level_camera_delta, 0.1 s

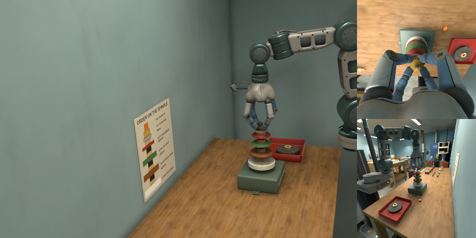R 262 485 1321, 0 100 0, 92 0 39, 29, tips 0 -23 156, 23 0 156, 0 25 157, -25 0 156. Base. Camera 724, -3 32 95, 100 8 0

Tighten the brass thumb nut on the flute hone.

R501499501500502500499t500498500i502500500m500502500r498500500 B500500500
